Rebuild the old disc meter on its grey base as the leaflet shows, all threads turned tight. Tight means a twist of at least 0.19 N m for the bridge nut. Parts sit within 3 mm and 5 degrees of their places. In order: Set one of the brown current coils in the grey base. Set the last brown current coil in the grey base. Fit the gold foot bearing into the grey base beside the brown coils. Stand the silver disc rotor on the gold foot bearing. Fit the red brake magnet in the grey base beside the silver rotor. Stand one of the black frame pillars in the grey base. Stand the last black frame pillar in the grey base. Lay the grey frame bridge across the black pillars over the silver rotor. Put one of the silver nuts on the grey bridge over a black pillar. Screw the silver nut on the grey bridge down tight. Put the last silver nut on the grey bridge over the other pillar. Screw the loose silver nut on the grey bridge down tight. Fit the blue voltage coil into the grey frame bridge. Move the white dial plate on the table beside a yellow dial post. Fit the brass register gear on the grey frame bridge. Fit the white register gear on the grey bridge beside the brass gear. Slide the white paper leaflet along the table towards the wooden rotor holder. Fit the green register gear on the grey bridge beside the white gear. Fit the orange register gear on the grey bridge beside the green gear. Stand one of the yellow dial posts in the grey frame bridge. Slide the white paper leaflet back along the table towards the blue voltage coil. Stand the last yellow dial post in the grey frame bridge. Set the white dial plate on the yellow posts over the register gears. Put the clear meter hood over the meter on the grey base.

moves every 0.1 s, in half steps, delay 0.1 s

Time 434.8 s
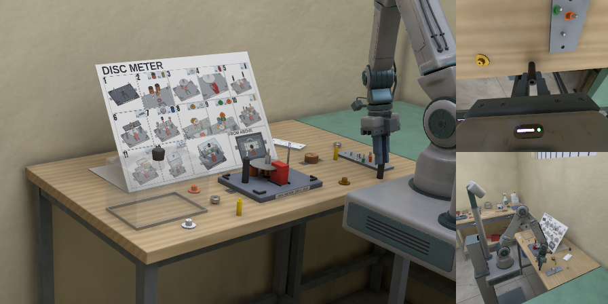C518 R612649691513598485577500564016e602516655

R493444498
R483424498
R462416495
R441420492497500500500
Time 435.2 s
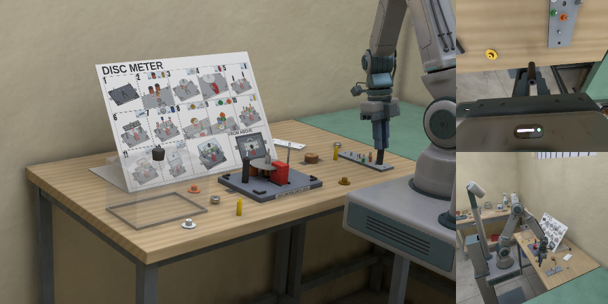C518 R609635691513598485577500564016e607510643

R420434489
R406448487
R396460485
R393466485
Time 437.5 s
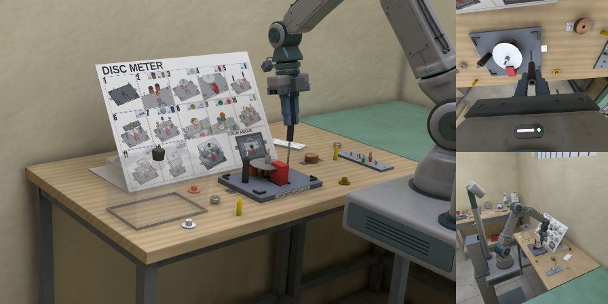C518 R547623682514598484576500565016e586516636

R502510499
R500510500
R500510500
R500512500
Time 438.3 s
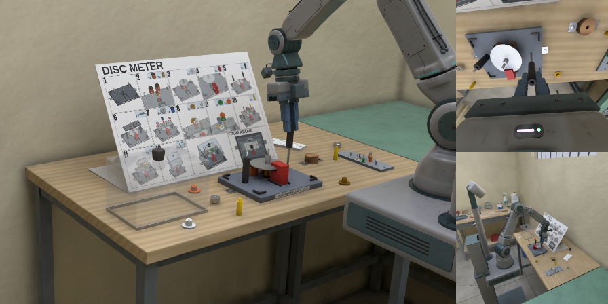C518 R547628682514598484576500565016e584517638

hold
hold
R500512500
R500526500
R500542500
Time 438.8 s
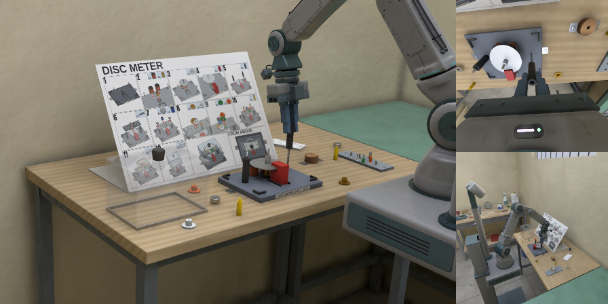C518 R547630682514598484576500565016e583518638

R500552500
R502558499
R501554502
R501542502
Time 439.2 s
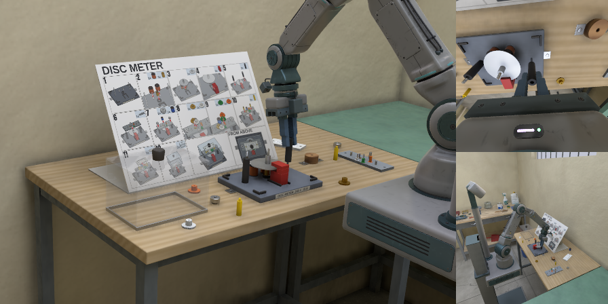C518 R547641682514598484576500565016e578523642

R500528500
R500514500
hold
hold
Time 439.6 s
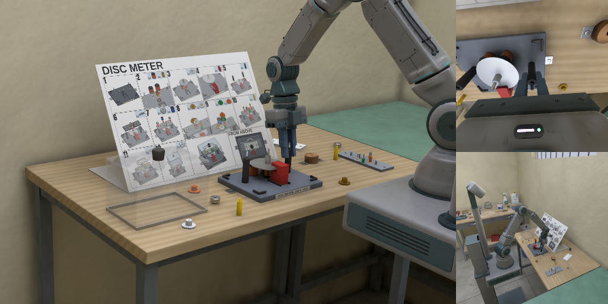C518 R547645682514598484576500565016e576525643

R500502500500500500510
R500502500500500500508
hold
hold
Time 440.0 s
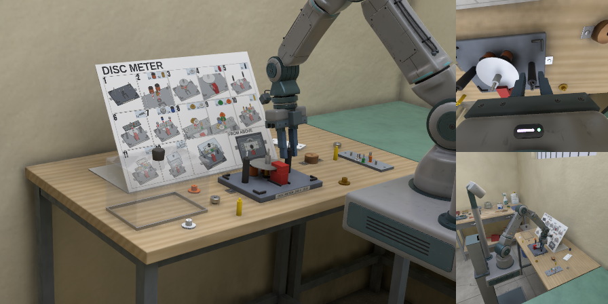C518 R547646682514598484576500565024e576525643

R500490500
R500476500
R501456502
R504438502
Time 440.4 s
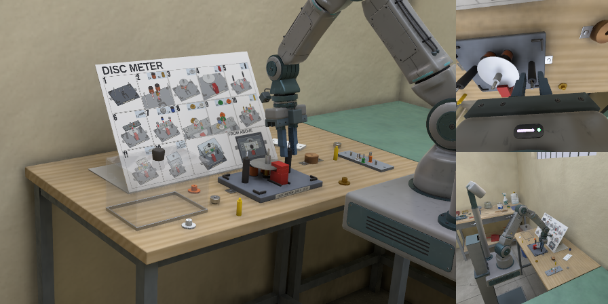C518 R547643682514598484576500565024e578523642

R513432510501500502500
R528442521
R551460536503500503500
R571480550505500503500
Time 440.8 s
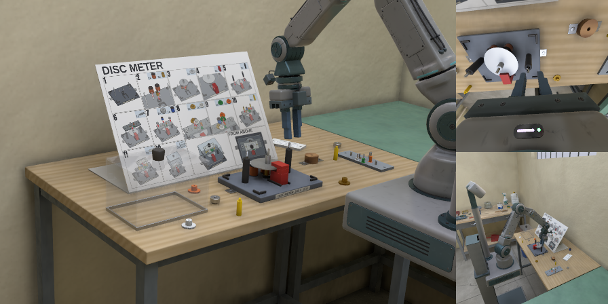C518 R551630685513598485576500565024e587517640

R584494560507502505500
R591506565507502505500e529492520
R594512565507500505500e526496525
R592516564508500506500e527498529
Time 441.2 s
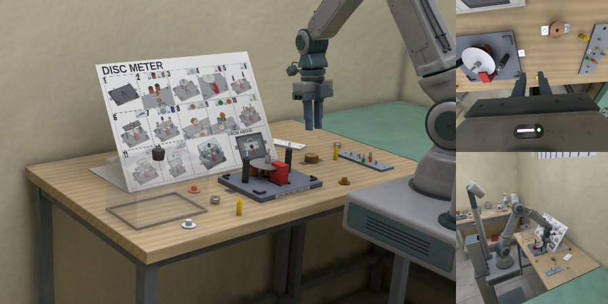C518 R569630697509599489577500564024e593515644

R592516564508500506540
R592518567508500506540
R591522565507500505534
R589530563507500505500
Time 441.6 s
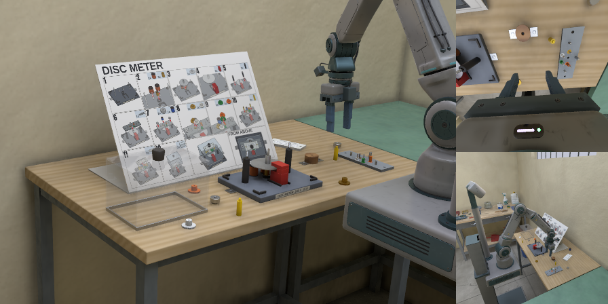C518 R588633710504600494577501564076e600516652

R583540559507500505500
R575550552508500504500
R556562539507500505500
R536568525
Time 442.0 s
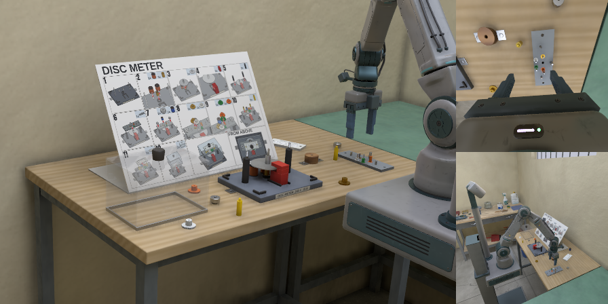C518 R604642722501600499577500564076e605521664

R517562512503500500500
R505546503
R500526500
hold
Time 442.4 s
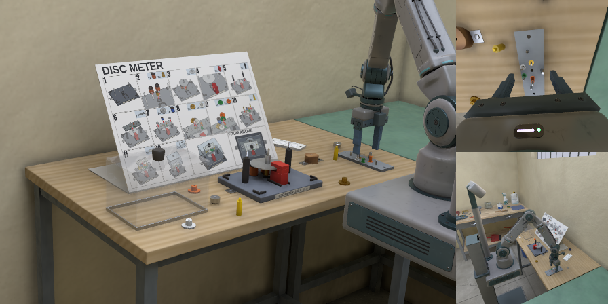C518 R607654724500600500577500564076e605526671

hold
hold
R500514500
R501526502
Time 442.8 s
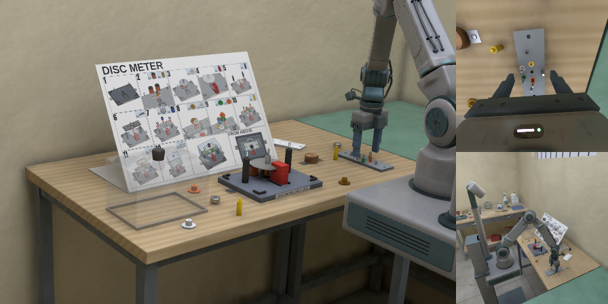C518 R607655725500600501577500564076e605526672

R500532503
R498524501
R500514500
hold
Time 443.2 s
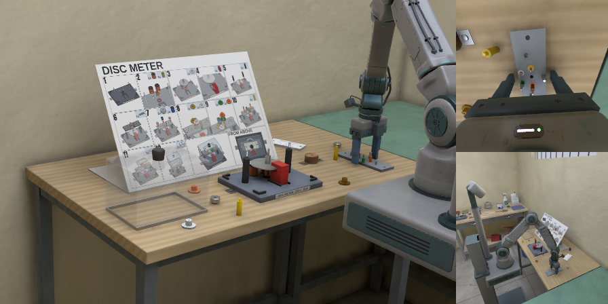C518 R607660725500600500577500564076e605529675

hold
R500500500
R500500500500502500475
hold
hold
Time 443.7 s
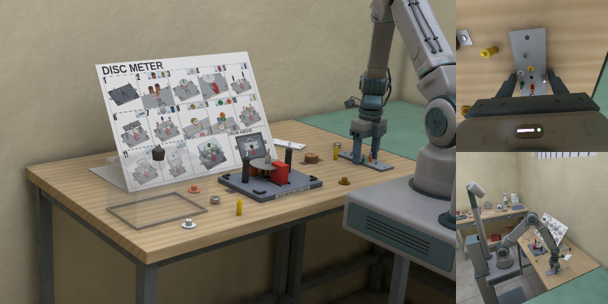C518 R607660725500600500577500564058e605529675

hold
R500498500
R500484500500498500492
R499466498
R493438495500494500500
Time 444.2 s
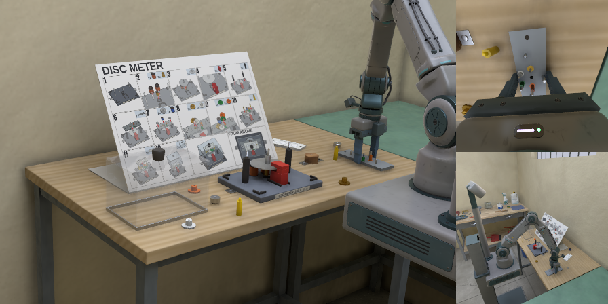C518 R607657725500600500577500564058e605527673

R485418489500486500500e501456445
R467408476500470500500e502450431
R448412463500458500500e504450427
R431426451500450500500e505458428
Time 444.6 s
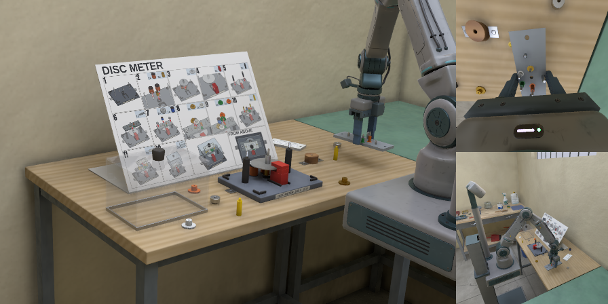C518 R601640720500600500563500577058e605517660

R421442443498446501500
R413456437497444500500
R409464435500444500500
R408472433500446500500
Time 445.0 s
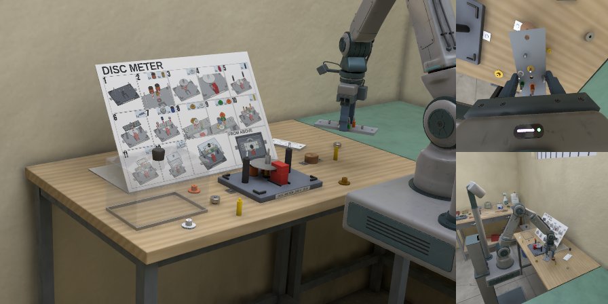C518 R584630708500600500529500596058e606511647

R407476432500446500500
R407478432498446501500
R407478432498444501500
R407480432500444500500
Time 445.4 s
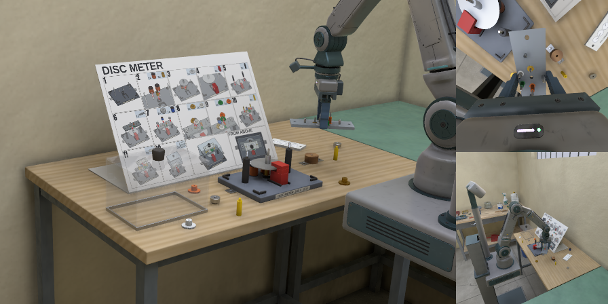C518 R565625694500600500490500599058e604509640

R407482432500446500500
R407486432498446501500
R408492433498446501500
R413504437500454500500
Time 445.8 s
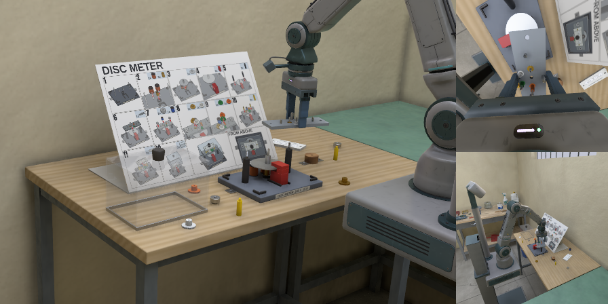C518 R546623680500600500452500588058e600510637

R423518445500464500500
R445536460500478500500e456518500
R467548476498488501500
R485544489
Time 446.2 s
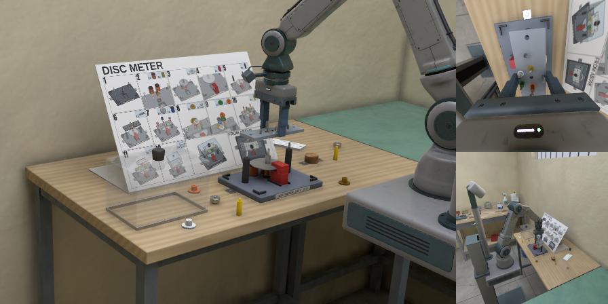C518 R533629671501600500437501578058e591514638

R496530498501498502500
R503514500
R502504499500500500500
R500500500
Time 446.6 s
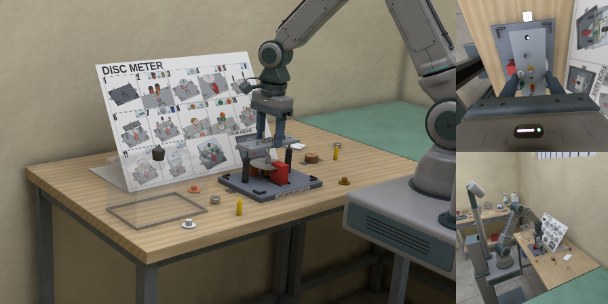C518 R533634670500600500436500577058e589515639

hold
hold
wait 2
R501502502501500502500
R501506502
